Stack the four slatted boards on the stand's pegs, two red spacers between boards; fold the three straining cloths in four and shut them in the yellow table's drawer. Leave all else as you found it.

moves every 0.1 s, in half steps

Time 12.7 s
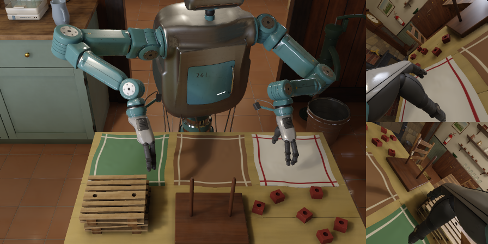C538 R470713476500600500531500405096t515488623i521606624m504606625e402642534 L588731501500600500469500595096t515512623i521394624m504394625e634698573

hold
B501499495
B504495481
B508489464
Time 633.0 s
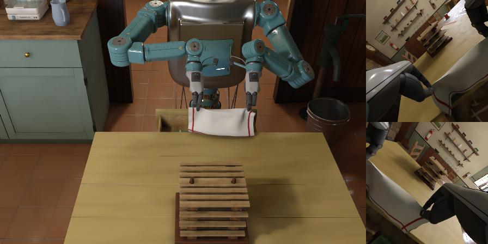C538 R512712540500599488501488401000t516540623i517553624m507545563e438670573 L561712541500599488499512599000t515460623i517446623m506455563e620706593

R501506461518500499500 L501506461517500501500
R501508461515500500500 L501508461515500500500
R500510463513500499500 L502512464513500499500
R500512468513500499500 L501514466513500501500
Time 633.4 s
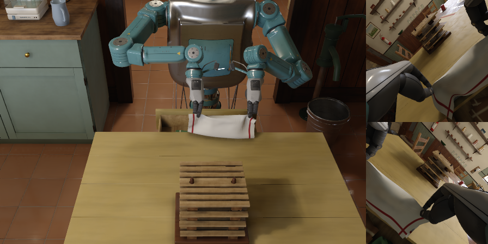C538 R512714533500600499501499400000t516540623i517553624m507545563e440670573 L561714534501600499499501600000t515460623i517446623m506455563e616703589

R500516468513500501500 L500514468513500501500
R500518470513500501500 L500516470513500501500
R501518470511500500500 L501518470511500500500
R501518472509500499500 L501520472511500500500
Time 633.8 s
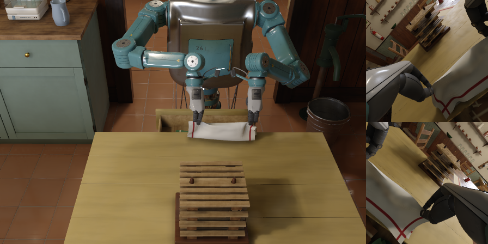C538 R512718526499600510501510400000t515540623i517553624m507545563e443672572 L561718527500599510499490599000t515460623i517446623m506455563e613702586

R501522472509500499500 L501522472511500500500
R498524473509500499500 L501522472508500501500
R500524474509500499500 L500524474508500501500
R502524475509500499500e519500495 L501524477508500501500
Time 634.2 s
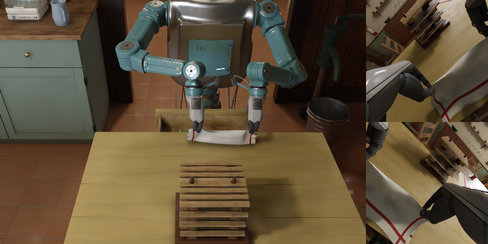C538 R513723520500599517501517401000t515540623i517553624m507545563e446673571 L561723521500598518499482598000t515460623i517446623m506455563e610700584

R500524474509500499500 L499524476509500499500
R500524474508500501500 L500524474509500499500
R500524474511500500500 L500524474509500499500
R502524475511500500500 L502524475509500499500
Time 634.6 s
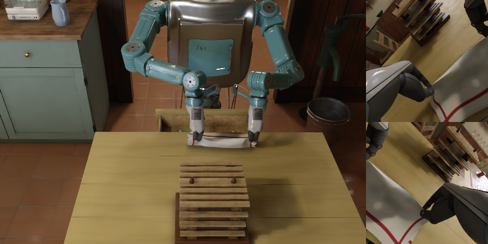C538 R512728515500597525501525403000t515540623i517553624m507545563e452674570 L562728516500597525499475597000t515460623i517446623m506455563e606699582

R500524474509500499500 L502524475511500500500
R500524474509500499500 L500524474510500502500
R500524474511500500500 L500524474508500501500
R501524472511500500500 L500524474509500499500
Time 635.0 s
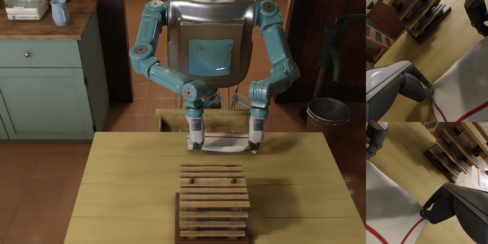C538 R513734510500594533501533406000t515540623i517553624m507545563e459676569 L562734510499595533499467595000t515460623i517446623m506455563e600696579

R501522472511500500500 L501522472511500500500
R501520472511500500500 L500520470511500500500
R501518472510500502500 L501518472511498500500
R500514478508500501500 L502514479509498499500
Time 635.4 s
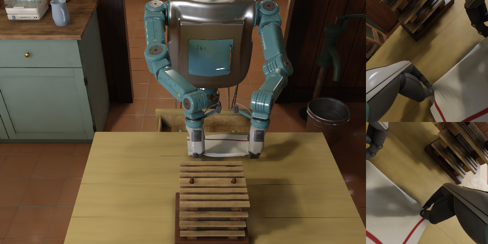C538 R513738504499591541501541409000t515540623i517553624m507545563e474676569 L562738505499591541499459591000t515460623i517446623m506455563e591688575

R499510487 L501510487504500500500
hold
L499502497500500500500
hold
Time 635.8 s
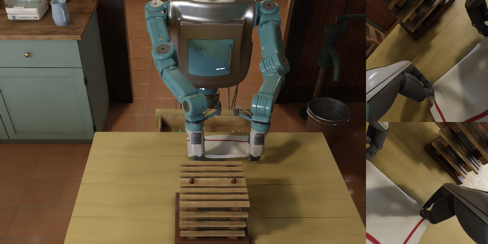C538 R513739503499591542501542409000t515540623i517553624m507545563e481675570 L562739504499590543499457590000t515460623i517446623m506455563e587685573

hold
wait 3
R500498500t501508497i502491497m500500502 L500498500t501491497i501508497m500500502
Rt500499500i500501500m500499504 Lt500501500i500499500m500501507
R501496498t500492501i499508501m500499509 L501498498t500508501i499493502m500501507
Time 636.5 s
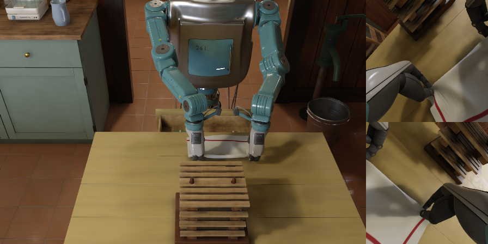C538 R512739503499591542501542409000t515539623i517554624m507544566e480675570 L562739504499591542499458591000t515461623i516445624m507456567e587685573

R501496498m500499506 L501496498t500509502i499492502m500501508
R500496500t500490501i498510501 Lt500510501i499490501
R500496500t500495501i499505501m500500502 L498494499t500504501i499496501m500501504
R498494499t500494501i500506501 L498494499t500506500i499495500m500500502
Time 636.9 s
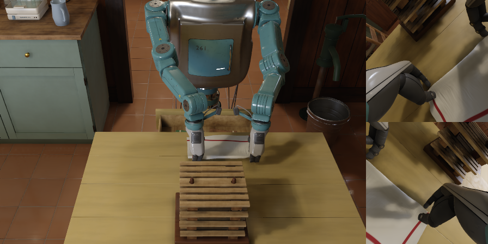C538 R513738503499591542501542409009t515530624i515564625m507544571e481674570 L562738503499591542499458591009t515470625i515436626m507457574e587684573

R500492500t500497500i500503500m500500502 L500494500t500502500i500498500
R500492500t500495500i500505500m499500502 L501492498t500505500i500495500
R501490498t500499500i500501500 L501490498t500501500i500498500
R500488500500498500500t500497500i500503500 L500488500500502500500t500504500i500496500
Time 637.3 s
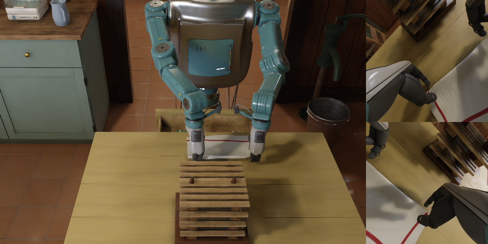C538 R513736503499591542501542409015t515526624i515568626m506544574e480674569 L562736503499591542499458591015t515474624i515432625m507456574e587683573

R501486503498496499500m500500501 L499486502497504501500t500502500i500499500
R501484509492490499500t500497500 L497484503493510501500t500503500i500498500
R503482514486482497500i499502500 L496482505488518502500i500498500
R504480521484476496500 L495478507484524502500
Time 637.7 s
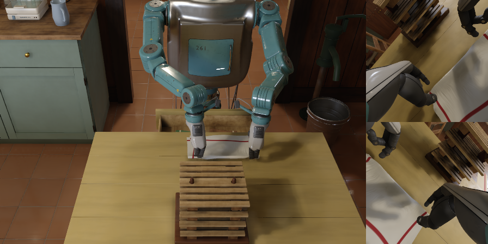C538 R513732504497593536509536407019t515523624i515570626m506544574e469674568 L561733503502593538506462592018t515476624i515430625m507456574e591686574

R505478524482472497500i500501500 L496478509482528501500
R506480526480470496500e430498506 L495480511482530501500e542520513
R506482526481468494500 L494484510483530504500
R507488525484470496500 L492488508487530505500
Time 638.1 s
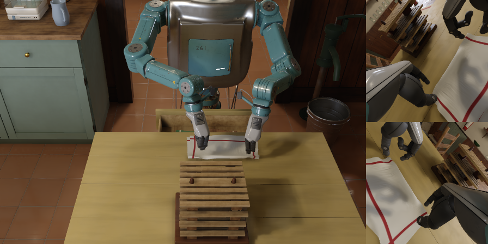C538 R514728510493598519533520408019t515523624i515571626m506544574e454675570 L560728505507597522530477593019t515477624i515429625m507456574e600691577

R508492523486472497500 L493492506490528504500
R509496521486472497500 L492496503490528504500
R511496520487472495500 L491496505490528504500
R513496521489472495500 L490498504491528505500
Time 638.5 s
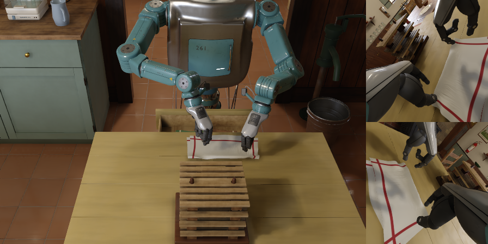C538 R516727514493600507553509416019t515523624i515571626m506544574e447676571 L558727506508599512550485585019t515477624i515429625m507456574e604694579

R513498521488470497500 L490498504493530506500
R514500519488470497500 L488496504491530507500
R516498519488470497500 L486496503491530507500
R518498520490470498500 L485498505493530506500
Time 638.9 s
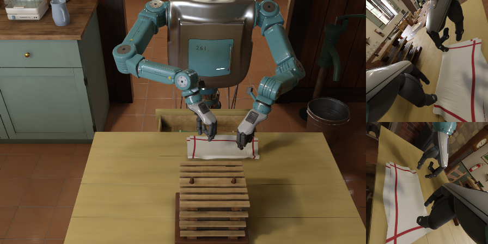C538 R520726518494600496571501429019t515523624i515571626m506544574e443678573 L555726506505600504569493572019t515477624i515429625m507456574e605695580

R519498521491470496500e488498504 L485500505494530504500
R518498518490470498500 L483500504494530504500
R517498516490470498500 L483498504493530506500
R519500517492470499500 L481498503494528504500
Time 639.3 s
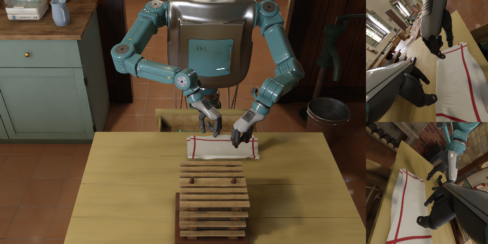C538 R524726521498599488585495447019t515523624i515571626m506544574e441678574 L552726507502600498583499555019t515477624i515429625m507456574e605695580

R519500517491470501500 L481500503495528502500
R520500515491472501500 L481500503497528503500
R520502515493474501500 L483500504497526503500
R520502515493476501500 L483500504496526500500
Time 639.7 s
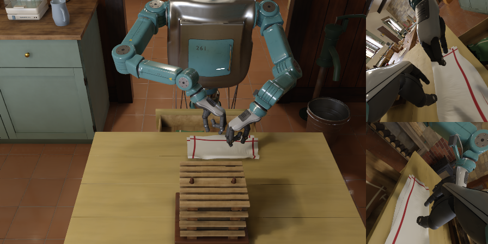C538 R528726524500598481594494467019t515523624i515571626m506544574e442678574 L547726508500600495593502537019t515477624i515429625m507456574e602694578

R519504512492476503500 L481504503496524498500
R519508512494476504500 L479508504496524498500
R520512510493478506500 L479512504496524498500
R520516510491478505500 L479516504496522498500
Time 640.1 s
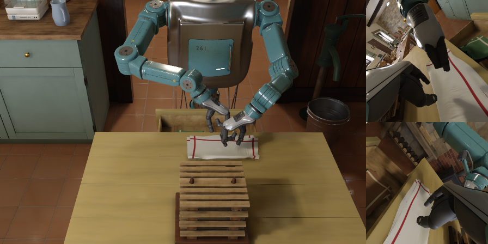C538 R532728526500597476598495482019t515523624i515571626m506544574e444679573 L544728508500600493598502521019t515477624i515429625m507456574e598692577

R520520510491478505500 L479520504494520498500
R520522508493480506500 L479522504494520498500
R518522508493482506500 L477520503496520498500
R515516506494486504500 L481516503496514498500
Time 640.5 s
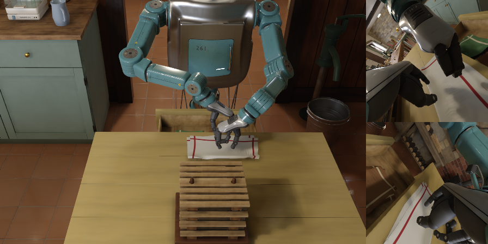C538 R536732528500596471600499497019t515523624i515571626m506544574e448681572 L539732509500599489600501506019t515477624i515429625m507456574e593692576

R509510504497492503500 L488510504496508498500
R506504502497496501500 L496506500498504499500
hold
R500500500500500500500 L500500500
hold
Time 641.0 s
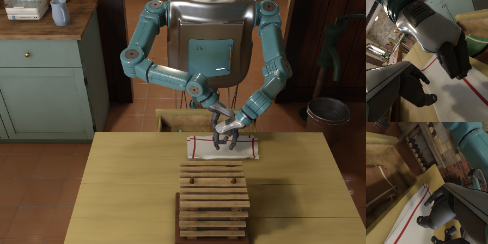C538 R538734529500595469600500501019t515523624i515571626m506544574e449681572 L537733509500599487600500502019t515477624i515429625m507456574e591692576

hold
R501502503502500501500 L500502500
R500506506504500500500 L499506502
R500510511504500500500 L499510502
R499512513506500500500 L501510503
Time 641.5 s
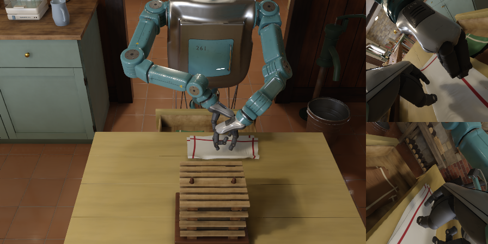C538 R538735530500596471600500501019t515523624i515571626m506544574e449682572 L537735510500599488600500502019t515477624i515429625m507456574e591693576

R498512514506500500500 L500510504
R498512516506500500500t500501500i500498500e497500501 L501512503
R498512516508500501500i499499500e497500501 L499512502
R499510513509500499500e497502501 L499512502
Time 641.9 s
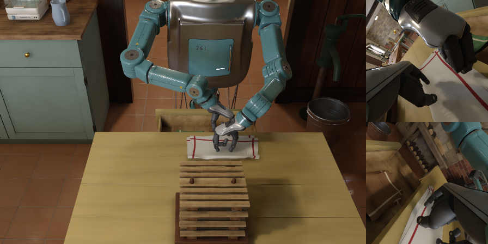C538 R537737534500597476600501501018t515523624i515570626m506544574e449683572 L537737510500599487600500502019t515477624i515429625m507456574e591694577

R498510510 L499510502
R498506506
R498502504502500501500 L499502502
hold
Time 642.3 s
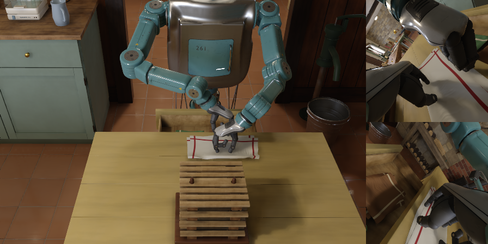C538 R537739535500598479600500501018t515524624i515570626m506544574e449683573 L537738511500599487600500502019t515477624i515429625m507456574e591695577

hold
hold
R501502498 Li500501500
R501504498 L501502498
R500504500 L501504498
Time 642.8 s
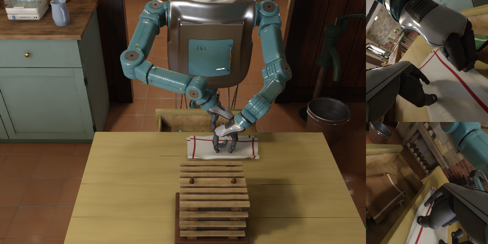C538 R537739535500598479600500501018t515524624i515570626m506544574e449683573 L537739511500599488600500502019t515477624i515430625m507456574e591695577

R500504500 L500504500t500499500
R500506500 L500506500
R501506498 L500506500
R501506498 L500506500
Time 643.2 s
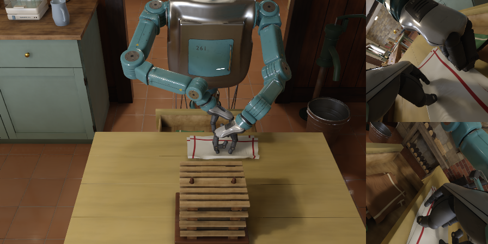C538 R537740535500598479600500502018t515524624i515570626m506544574e449684573 L537740510500599487600500502018t515476624i515430625m507456574e591695577

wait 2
Ri501500500 Lt501500500
hold
Ri500501500
Ri500501500 Li499500500
Rt500505500i500495500 Lt500495500i499505500
Li500505500
